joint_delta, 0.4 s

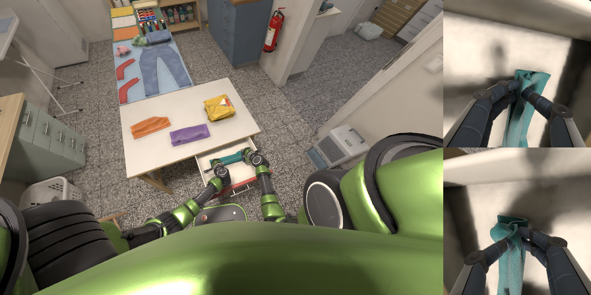R joints 8 -14 88 48 -29 120, 471 -222 742, 28 8 -96, -91 -29 -29, 2, tips 0 -10 144, 12 9 146, -12 10 146. L joints -51 -2 76 -60 -60 -89, 427 -24 742, 28 5 -96, 93 23 28, 0, tips 0 13 145, 12 -4 147, -12 -4 147. Torso joints 698. Base. Head -9 63. Camera 94 -10 1683, 45 -7 -89, -15 -99 0

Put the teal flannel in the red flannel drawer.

R512487485570519429498t500526485i500481490m500480490 L477496479476493544500t500473486i500521489m500522488 B500500500
